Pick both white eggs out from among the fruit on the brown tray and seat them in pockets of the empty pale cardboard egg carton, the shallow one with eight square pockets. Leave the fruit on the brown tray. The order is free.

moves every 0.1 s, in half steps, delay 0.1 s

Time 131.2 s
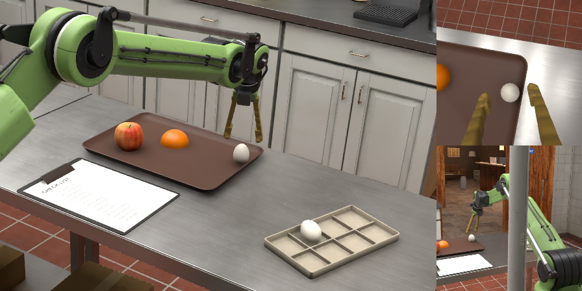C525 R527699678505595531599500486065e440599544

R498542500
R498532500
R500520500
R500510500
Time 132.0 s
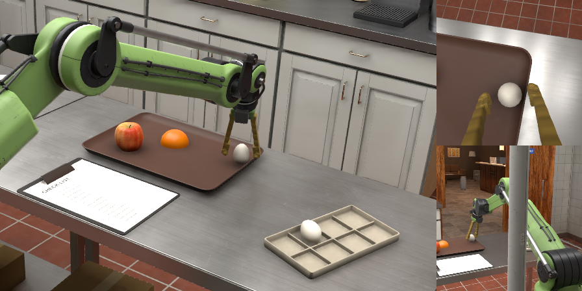C525 R527710678505595531599500486065e441604546

hold
hold
hold
hold
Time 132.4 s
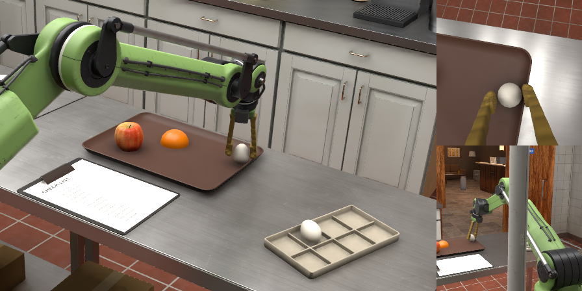C525 R527710678505595531599500486042e441604546

hold
R500496498500500500495
hold
R500490500
R500482500
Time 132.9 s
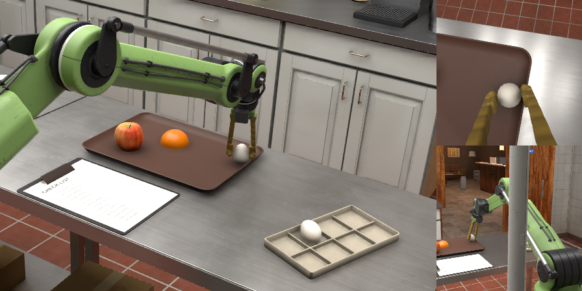C525 R527710678505595531599500486041e441604546

R498466498
R498450498
R500442500
R500442500
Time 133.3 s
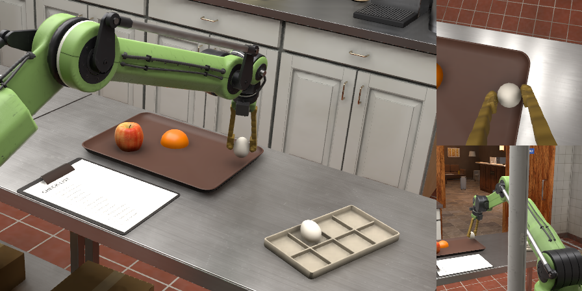C525 R527704678504595531599500486041e441601545

R500454498
R498466498
R500484500
hold
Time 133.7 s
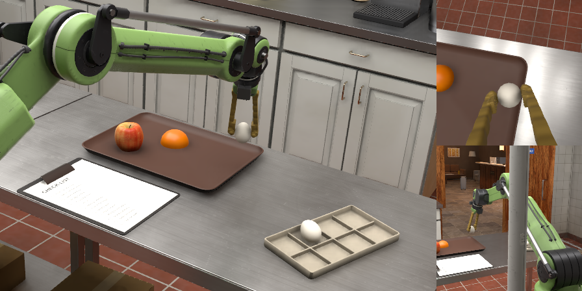C525 R527694678504595531599500486041e439598544

hold
hold
R502486494
R509476484
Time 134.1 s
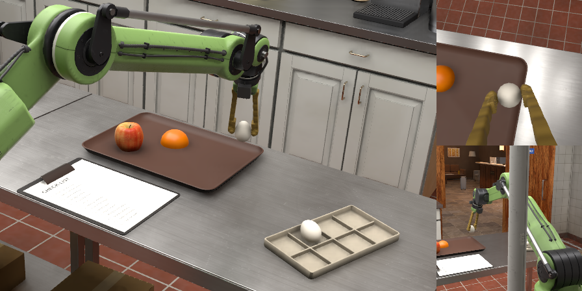C525 R527694678505595531599500486041e439598544

R524470461
R539470440
R552476422
R556484414
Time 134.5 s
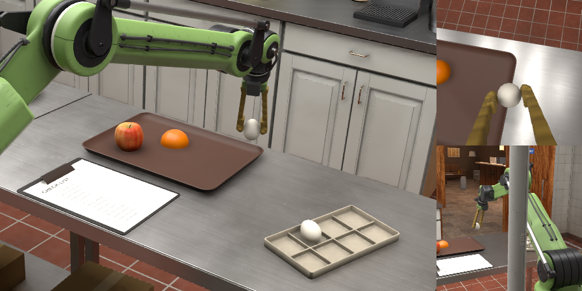C525 R533688669505595531599500486041e440592539

R560490411
R558492411
R558496409
R558496411
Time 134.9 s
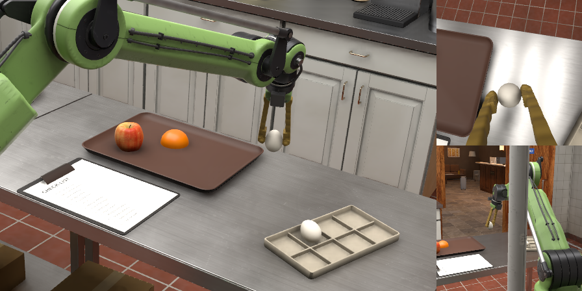C525 R546687650504595531599500486041e445585529

R560496409
R558498411
R558498409
R558500411
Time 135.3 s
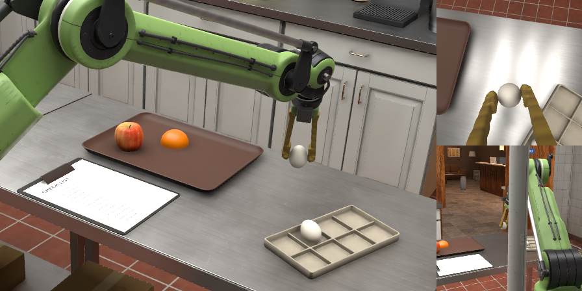C525 R559687630504595531599500486041e449582520

R558504409
R558508413
R552514418
R543522432
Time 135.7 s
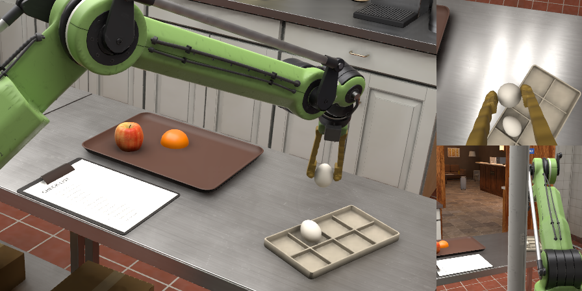C525 R571689611504595531599500486041e455581512

R528524457
R513520479
R502510490
R500502496
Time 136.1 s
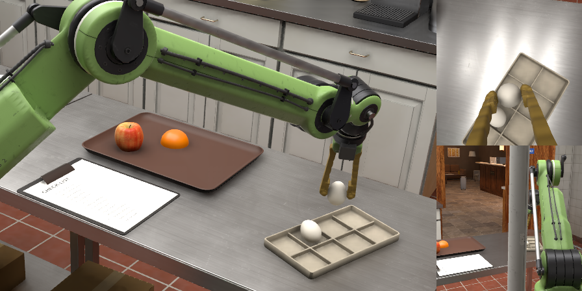C525 R576694603504595531599500486041e459583508

hold
hold
R498510500
R498524500
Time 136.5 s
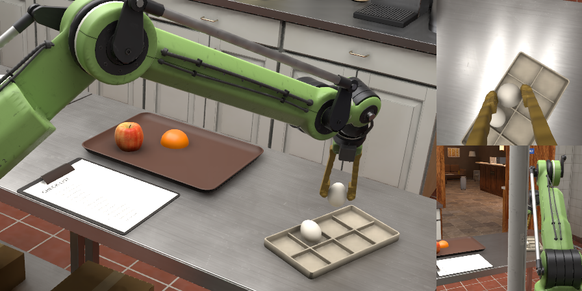C525 R577694603504595531599500486041e459583509

R500540500
R500548500
R500544498
R498538498
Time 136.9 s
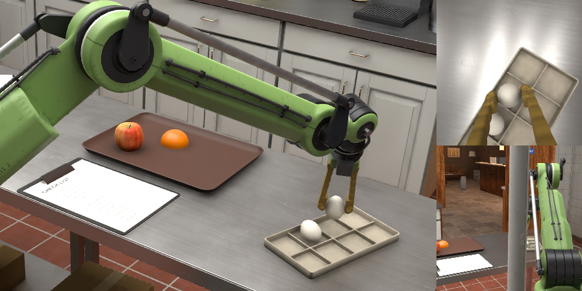C525 R577704603505595531599500486041e461586510

R498526498
R500516498
R500506498
R500502498500500500524
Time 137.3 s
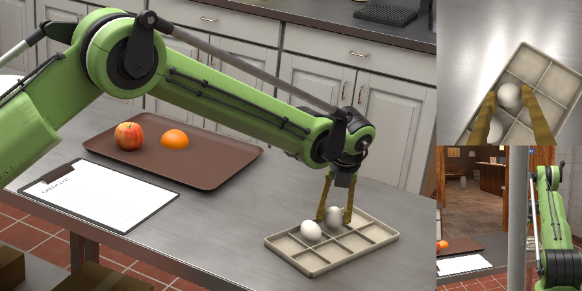C525 R577710603504595531599500486041e463589511

hold
hold
hold
hold
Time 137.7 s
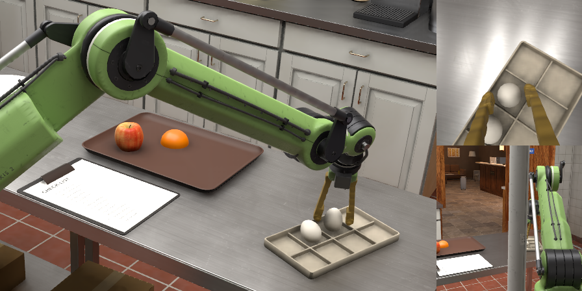C525 R577710603504595531599500486057e463590511

hold
hold
hold
R498488498
R498472498500500500531
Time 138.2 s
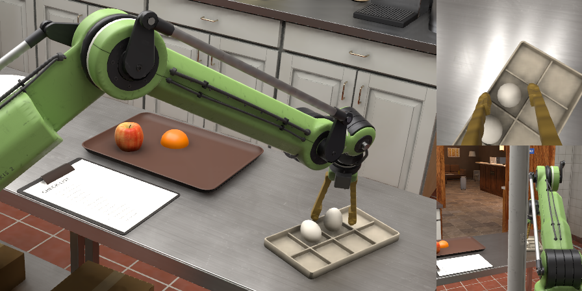C525 R577710603504595531599500486065e463590511

R498450498
R498430498
R490414492
R481404485
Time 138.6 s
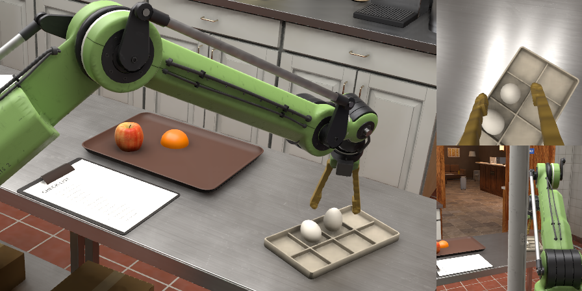C525 R576701603504595530599500486080e460585510

R469408477
R459416470
R454430464
R454444464
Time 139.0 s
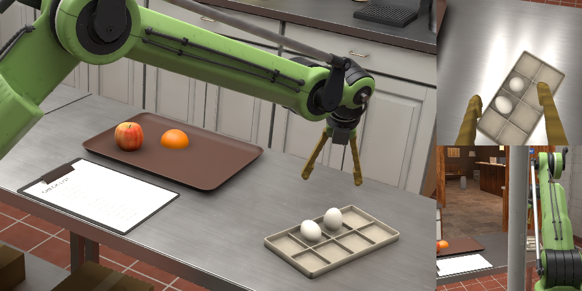C525 R570682599505595530599500486096e451573504

R465464472
R479478483
R490490492
hold
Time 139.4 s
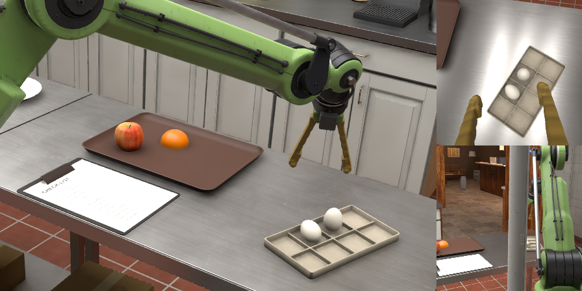C525 R563673593505595531599500486096e444564499

hold
hold
hold
hold
